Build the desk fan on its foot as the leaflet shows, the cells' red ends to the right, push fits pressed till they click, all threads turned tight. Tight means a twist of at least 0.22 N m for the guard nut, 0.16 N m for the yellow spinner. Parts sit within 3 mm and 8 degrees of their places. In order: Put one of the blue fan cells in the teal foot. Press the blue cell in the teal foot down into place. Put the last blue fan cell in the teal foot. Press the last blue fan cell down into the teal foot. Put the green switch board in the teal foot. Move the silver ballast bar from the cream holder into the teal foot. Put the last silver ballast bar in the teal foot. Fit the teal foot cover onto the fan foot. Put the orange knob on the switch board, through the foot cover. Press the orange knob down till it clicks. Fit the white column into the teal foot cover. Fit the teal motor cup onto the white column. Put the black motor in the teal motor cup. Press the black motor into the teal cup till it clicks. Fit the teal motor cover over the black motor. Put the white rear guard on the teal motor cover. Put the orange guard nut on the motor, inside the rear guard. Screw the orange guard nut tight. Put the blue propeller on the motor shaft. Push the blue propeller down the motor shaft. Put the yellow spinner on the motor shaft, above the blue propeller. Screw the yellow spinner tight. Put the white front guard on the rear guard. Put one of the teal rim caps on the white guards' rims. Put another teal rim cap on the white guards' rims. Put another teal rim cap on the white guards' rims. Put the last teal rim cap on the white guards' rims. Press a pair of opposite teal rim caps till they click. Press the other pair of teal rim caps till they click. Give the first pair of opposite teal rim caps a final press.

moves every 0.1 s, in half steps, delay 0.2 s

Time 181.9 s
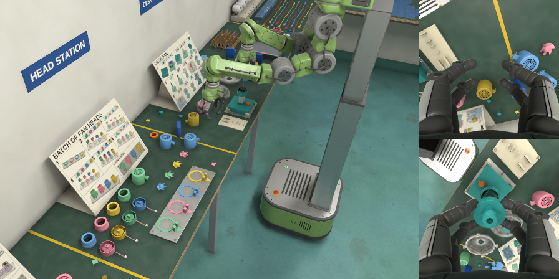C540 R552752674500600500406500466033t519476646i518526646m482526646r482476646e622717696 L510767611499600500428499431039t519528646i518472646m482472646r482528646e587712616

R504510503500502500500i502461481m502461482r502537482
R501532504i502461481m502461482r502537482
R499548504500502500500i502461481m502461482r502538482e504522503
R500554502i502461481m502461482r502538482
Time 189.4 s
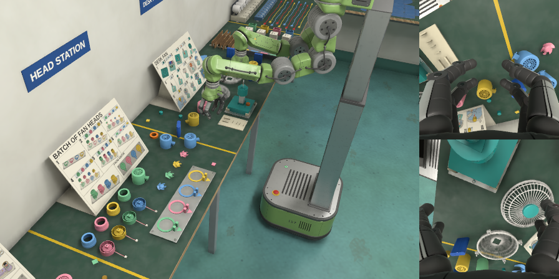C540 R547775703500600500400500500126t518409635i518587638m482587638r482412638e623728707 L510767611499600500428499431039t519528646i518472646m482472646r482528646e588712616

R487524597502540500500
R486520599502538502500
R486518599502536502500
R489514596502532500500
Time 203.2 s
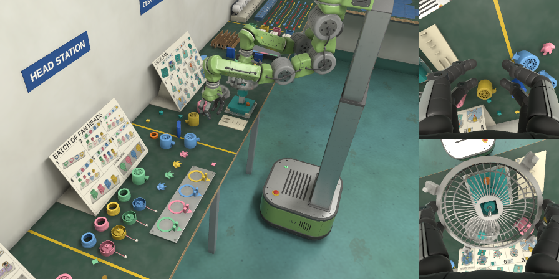C540 R552760674500600500443500418126t519416640i518586639m482586639r482414639e623718697 L510767611499600500428499431039t519528646i518472646m482472646r482528646e588712616

R502512500
hold
hold
hold
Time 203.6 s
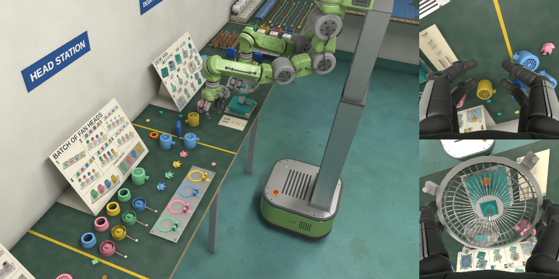C540 R552764674500600500443500418126t519415640i518586639m482586639r482414639e624720697 L510767611499600500428500431039t519528646i518472646m482472646r482528646e587712616

hold
Rt499511504i500488505m500485506r500512505
R504498503t500504502i500496502m500495503r500504502
Rt500499500i500501500m500501500r500499500
Rt500498499i500501499m500501499r500499499
Rt500498499i500501499m500501499r500498499
Rt500498498i500502498m500502498r500498498
Rt500494494i500506496m500506496r500494496
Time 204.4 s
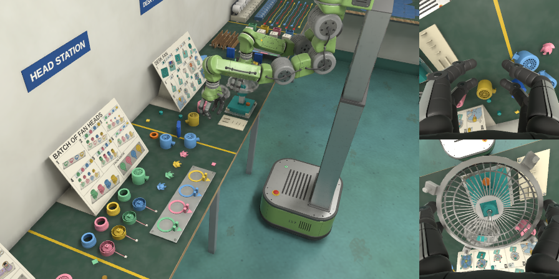C540 R552764674500600500443500418126t519414640i518588638m482588638r482413638e624720697 L510767611499600500428500431039t519528646i518472646m482472646r482528646e587712616

Rt500491492i500509495m500509495r500490494
Ri500507496r500492496
Rm500504497r500496497
Rr500499499
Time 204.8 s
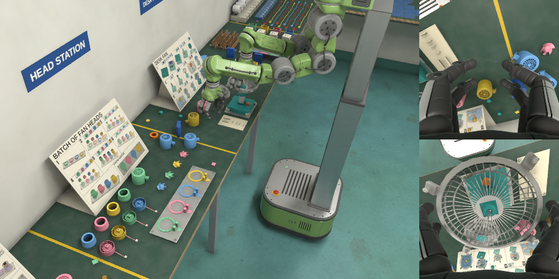C540 R552764674500600500443500418126t519408634i518594634m482594634r482407634e624720697 L510767611499600500428500431039t519528646i518472646m482472646r482528646e587712616

hold
hold
R502476500t499500500
R502452502
R501428506
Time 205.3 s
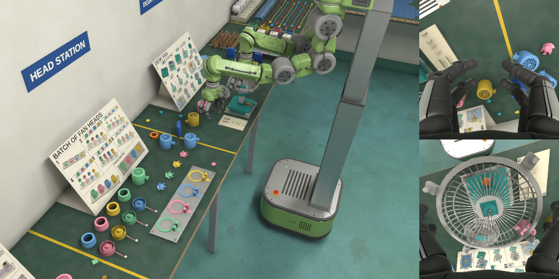C540 R552764674500600500443500418126t519403630i518597632m482597632r482403632e624720697 L510767611499600500428500431039t519528646i518472646m482472646r482528646e587712616

R499412516
R491406533
R488412551
R481428572
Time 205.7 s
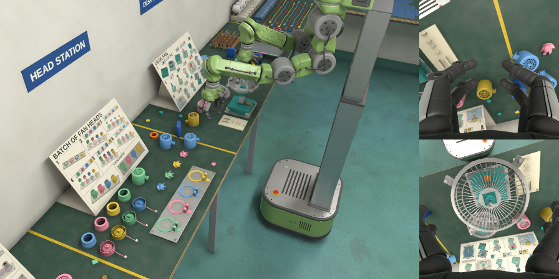C540 R552749676500600500443500418126t518403630i518597632m482597632r482403632e622712697 L510767611499600500428500431039t519528646i518472646m482472646r482528646e587712616

R480450590
R481474602
R485490607500502500500
R490500608502510500500
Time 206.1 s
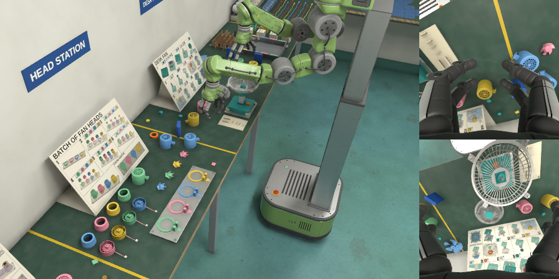C540 R548734691500600500443500418126t518403630i518597632m482597632r482403632e619699702 L510767611499600500428500431039t519528646i518472646m482472646r482528646e587712616

R497504607502518500500
R507506606502530500500
R513506607502540502500
R521504606502546502500
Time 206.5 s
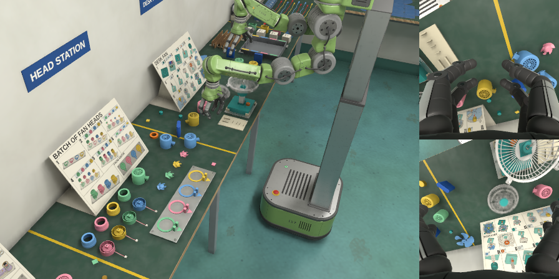C540 R545734714500600500437500422126t518403630i518597632m482597632r482403632e617698711 L510767611499600500428500431039t519528646i518472646m482472646r482528646e588712616

R527502608500550500500
R532502604500554498500
R535500601502556500500
R538498597502556500500
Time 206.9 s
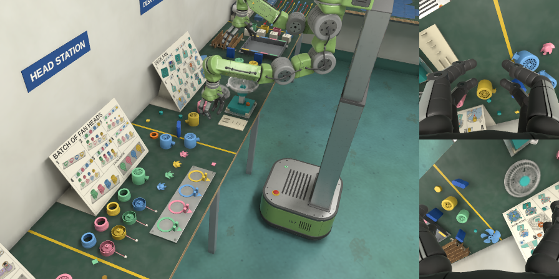C540 R549735738500600499415499448126t518403630i518597632m482597632r482403632e618700720 L510767611499600500428500431039t519528646i518472646m482472646r482528646e588712616

R540498596500558500500
R538496593502558500500
R538496593502558498500
R538496593500558498500
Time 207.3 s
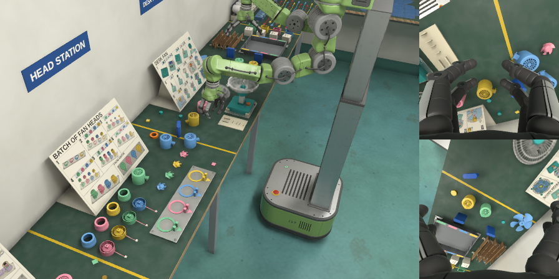C540 R556735760500600499401499489126t518403630i518597632m482597632r482403632e621700728 L510767611499600500428500431039t519528646i518472646m482472646r482528646e588712616

R538496593500558500500
R538502593502558500500
R536510593502556500500
R535526591502556500500
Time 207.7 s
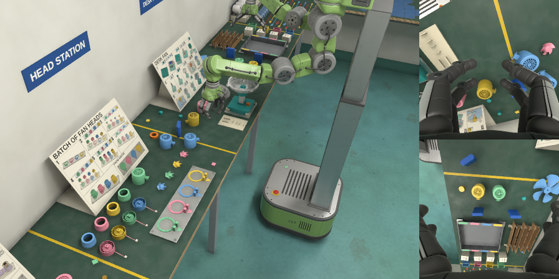C540 R564734781500600499406500534126t518403630i518597632m482597632r482403632e622699738 L510767611499600500428499431039t519528646i518472646m482472646r482528646e588712616

R532544586502556500500
R525568570502552500500
R518584551502548500500
R512590531502542500500
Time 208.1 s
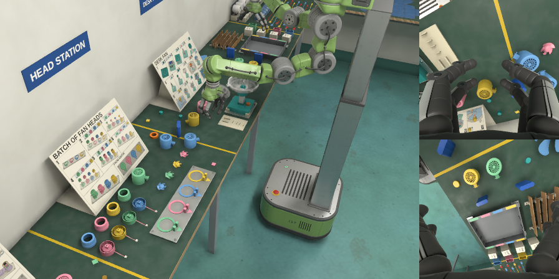C540 R572740801500600499429501571126t518403630i518597632m482597632r482403632e622705749 L510767611499600500428499431039t519528646i518472646m482472646r482528646e588712616

R507584514502534500500
R504570503504524501500
R502552498504516503500
R501526496502508502500
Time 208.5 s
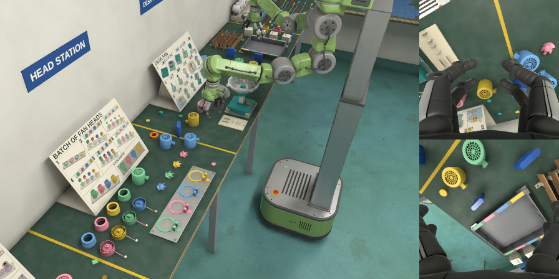C540 R575759810501600499456501590126t518403630i518597632m482597632r482403632e623715753 L510767611499600500428499431039t519528646i518472646m482472646r482528646e588712616

R500508498
R500500498
hold
hold
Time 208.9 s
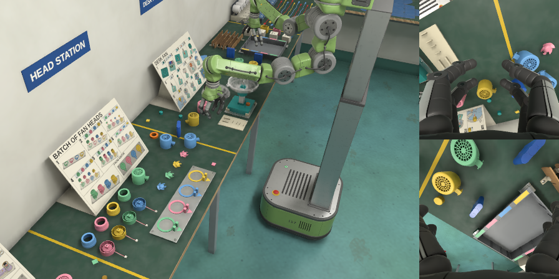C540 R575767810500600500464500593126t518403630i518597632m482597632r482403632e624718752 L510767611499600500428499431039t519528646i518472646m482472646r482528646e588712616

hold
hold
R501498496
hold
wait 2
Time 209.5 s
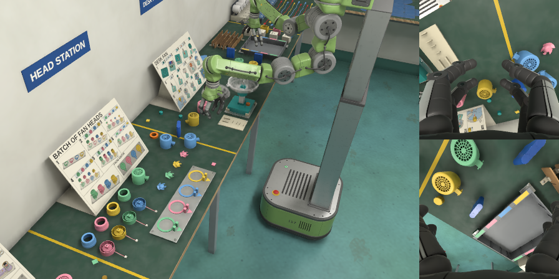C540 R574767810500600500463500593126t518403630i518597632m482597632r482403632e624718752 L510767611499600500428499431039t519528646i518472646m482472646r482528646e588712616

B502502500
B509509500
B520517500
B530526500
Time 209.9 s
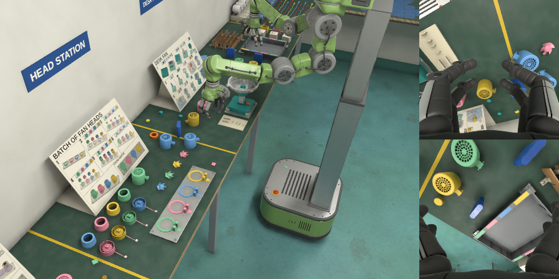C540 R574767810499600500463500593126t518403630i518597632m482597632r482403632e624718752 L510767611499600500428499431039t519528646i518472646m482472646r482528646e587712615

B537533500
B543538501
B546539501
B545539500
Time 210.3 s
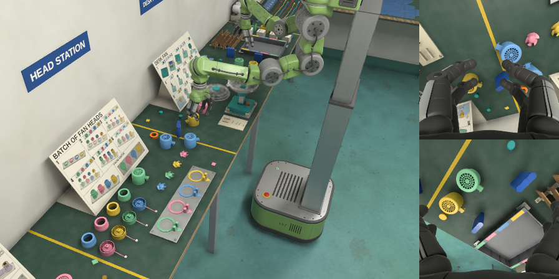C540 R556767803499600500463500593126t518403630i518597632m482597632r482403632e609718746 L492767605499600500428499431039t519528646i518472646m482472646r482528646e572712610

B543538500
B538534500
B531527500
B523520500
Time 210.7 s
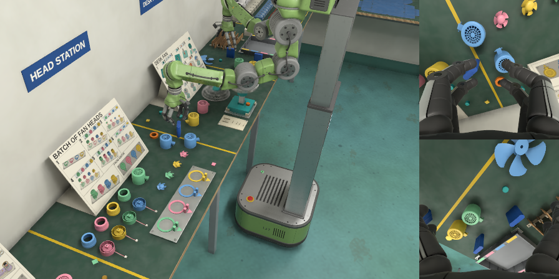C540 R530767795500600500463500593126t518403630i518597632m482597632r482403632e583718738 L467768596500600500428500431039t519528646i518472646m482472646r482528646e547712602

B514512500
hold
hold
hold
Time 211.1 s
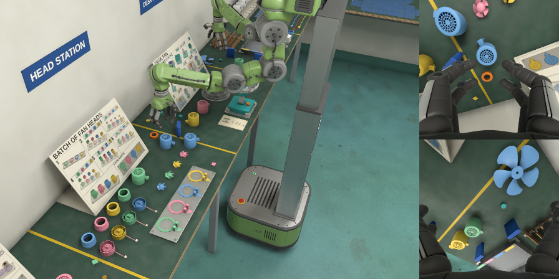C540 R519767791500600500463500593126t518403630i518597632m482597632r482403632e570718733 L455768592500600500428500431039t519528646i518472646m482472646r482528646e534712597

hold
hold
hold
hold
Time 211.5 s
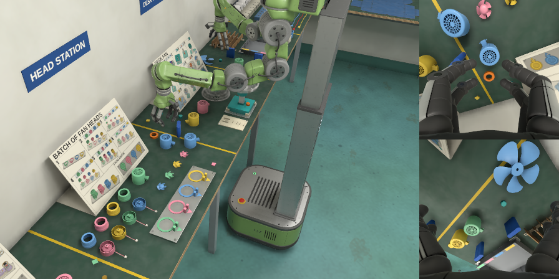C540 R521766792499600500463500593126t518403630i518597632m482597632r482403632e570718734 L457767593499600500428499431039t519528646i518472646m482472646r482528646e534712598

hold
hold
hold
R502500498 L502500500
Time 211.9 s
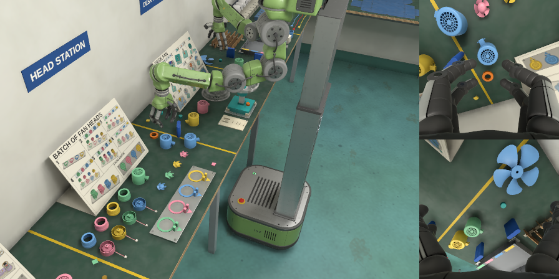C540 R520767791500600500463500593126t518403630i518597632m482597632r482403632e570718734 L456767593500600500428500431039t519528646i518472646m482472646r482528646e534712598

R500506498e498504502 L500506500e496506501
R500510498e498510502 L500512498e498512500
R500506498e498508502 L500508498
hold
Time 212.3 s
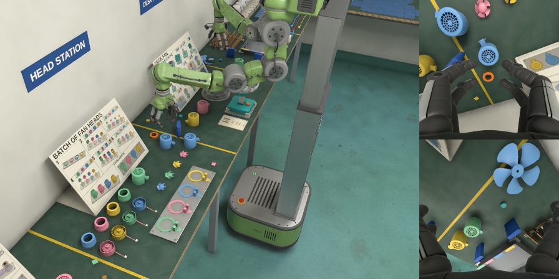C540 R520768791500600500463500593126t518403630i518597632m482597632r482403632e570718734 L456768593499600500428499431039t519528646i518472646m482472646r482528646e534712598

hold
hold
hold
L492512511500502500500
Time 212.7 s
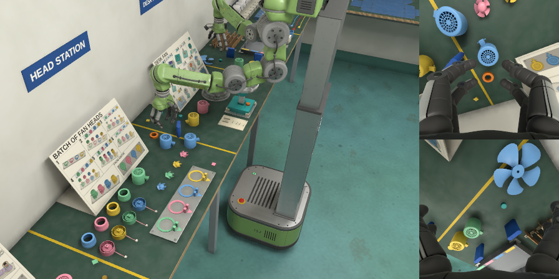C540 R520768791500600500463500593126t518403630i518597632m482597632r482403632e570720734 L456769593499600500428499431039t519528646i518472646m482472646r482528646e534714598

L479524524
L463534540500506500500
L451540553500508500500
L445544560500510500500
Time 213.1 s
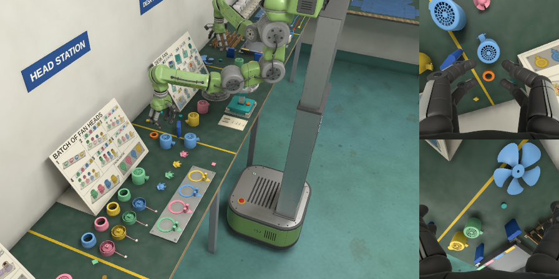C540 R520768791500600500463500593126t518403630i518597632m482597632r482403632e570719734 L453773597500600500427500432039t519528646i518472646m482472646r482528646e531714598

L448550557502510500500
L466560538502508502500
L486566518502506502500
L499558506502504502500
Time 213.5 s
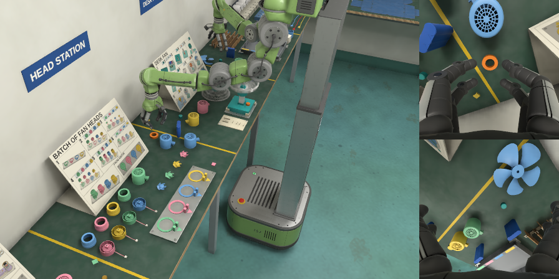C540 R520768792500600500463500593126t518403630i518597632m482597632r482403632e570720734 L441783609501600500422501437039t519528646i518472646m482472646r482528646e519713603

L502542500
L502522498
hold
hold
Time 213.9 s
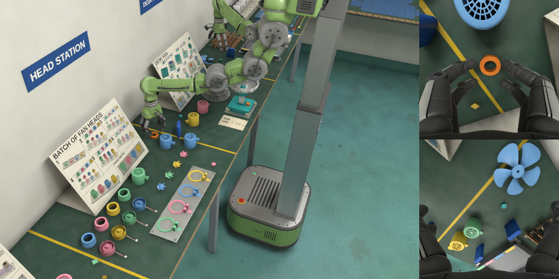C540 R520768791500600500463500593126t518403630i518597632m482597632r482403632e570720734 L440795610501600500421501439039t519528646i518472646m482472646r482528646e516715604

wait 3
L503498496
hold
hold
L502500498
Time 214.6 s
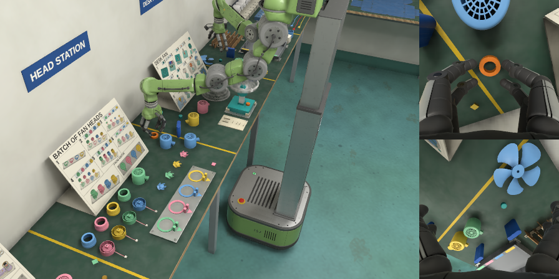C540 R520768791500600500463500593126t518403630i518597632m482597632r482403632e570720734 L440795610500600500421500439039t519528646i518472646m482472646r482528646e516716604

hold
L502502498
L503512496
L503524495
L503524495
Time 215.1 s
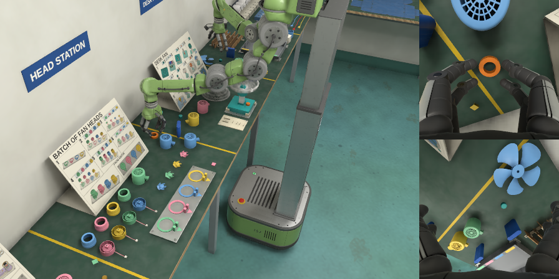C540 R520768792500600500463500593126t518403630i518597632m482597632r482403632e570720734 L440796610500600500421500439039t519528646i518472646m482472646r482528646e516716604

L503518496
hold
hold
Lt500498500i500502500m500502500r500498500
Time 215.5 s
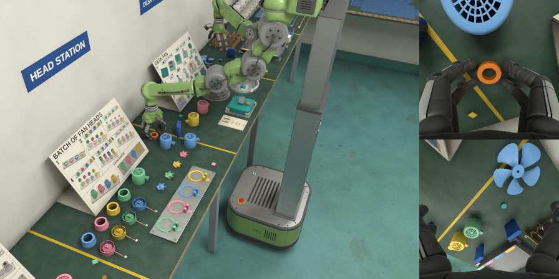C540 R520768791500600500463500593126t518403630i518597632m482597632r482403632e570720734 L441801609500600500421500439039t519528646i518472646m482472646r482528646e515717604

Lt500496500i500504500m500505500r500496500
Lr500496500
Lt500496500i500504500m500504500r500496500
Lt500496500i500504500m500504500r500496500
Lt500496500i500504500m500504500r500496500
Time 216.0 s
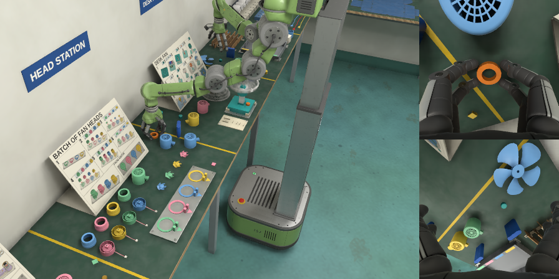C540 R520768791500600500463500593126t518403630i518597632m482597632r482403632e570720734 L441801609500600500421500439033t519524646i518475646m482476646r482525646e515717604

Lt500496500i500504500m500504500r500496500
Lt500496500i500504500m500505500r500496500
Lt500501500i500504500m500499500r500501500
Lt500497499i500505498m500506498r500495498
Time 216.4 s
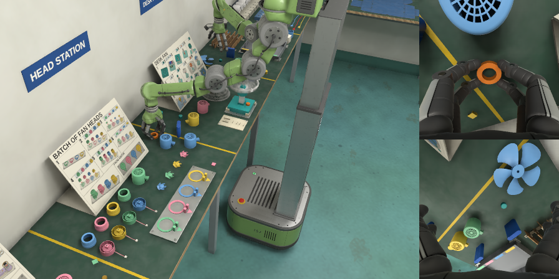C540 R520768791500600500463500593126t518403630i518597632m482597632r482403632e570720734 L440801609500600500421500439025t519520646i518479646m482479647r482521646e515717604

Lt500488495i500517493m500518493r500482493
Lt500479491i500526488m500529487r500471487
Lt499478490i500529486m500530485r500469485
Lt499480491
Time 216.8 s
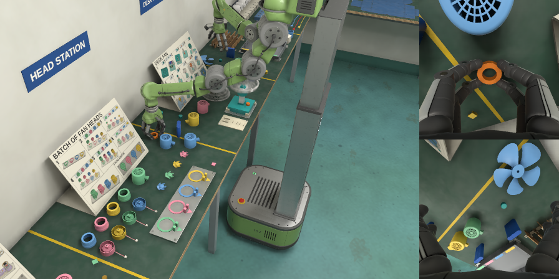C540 R520768791500600500463500593126t518403630i518597632m482597632r482403632e570720734 L441801609500600500421500439020t519518646i518482646m482482646r482519646e515717604

hold
hold
L502478500500498500500
L504452503500492500500
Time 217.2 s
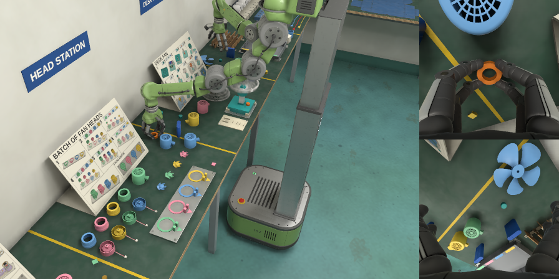C540 R520768791500600500463500593126t518403630i518597632m482597632r482403632e570720734 L441801609500600500421500439016t520516645i518484645m482483645r482518645e515717604

L514430513500482500500
L527418526500472500500
L546428546500464500500
L563448564500458498500
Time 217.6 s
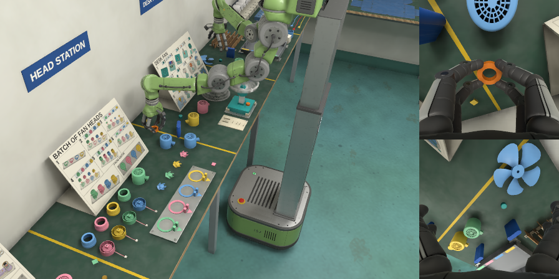C540 R520768791500600500463500593126t518403630i518597632m482597632r482403632e570720734 L442789611500600500427500431016t520516645i518484645m482483645r482518645e518716604

L576470570500452498500
L581484571500450498500
L589494567500448498500
L594496560500448498500e566516507
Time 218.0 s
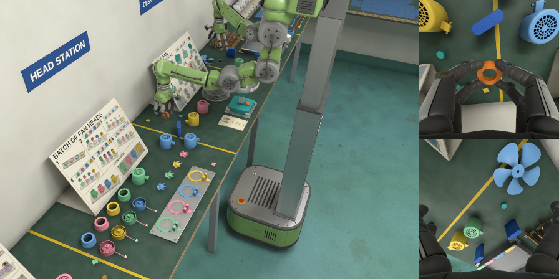C540 R520768792500600500463500593126t518403630i518597632m482597632r482403632e570720734 L456779625499600500454499411016t520516645i518484645m482483645r482518645e530719607

L598498550500448498500e567514499
L601498545500450498500e569516491
L607498536502452498500e573518484
L607496528502456498500e570514477
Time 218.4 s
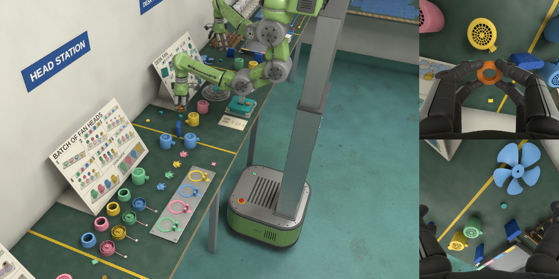C540 R520768792500600500463500593126t518403630i518597632m482597632r482403632e570719734 L477778638499600499491499400016t520516645i518484645m482483645r482518645e546723608

L600498520500462498500e562510476
L587498515500470498500e550508475
R500498498 L567498511500478498500e537504479
L547500509500486498500e521502486
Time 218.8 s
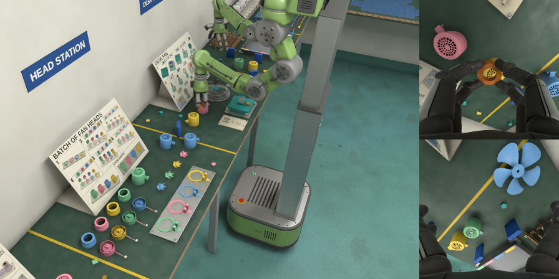C540 R520768792500600500463500593126t518403630i518597632m482597632r482403632e570719734 L498777644499600499522500402016t520516645i518484645m482483645r482518645e562726604

L525500507e509500494
hold
L502500498t498482491i501527486m501529486r501470485
Li501527486m501529486r501470485
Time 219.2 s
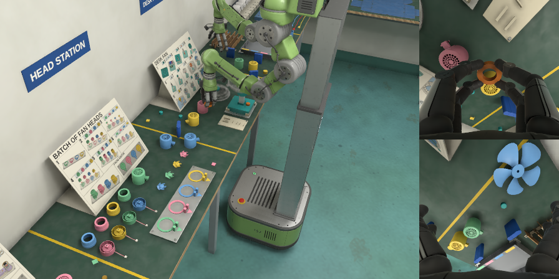C540 R520768792500600500463500593126t518403630i518597632m482597632r482403632e570719734 L507777646499600499530500405016t520516645i518484645m482483645r482518645e568727600

Li501527487m501529486r501470486
Li501527487m501529486r501470486
R502492498 L501494496i502527487m502529486r502470486
R502480498e498482502 L500480498i502527487m502529486r502470486e498482502
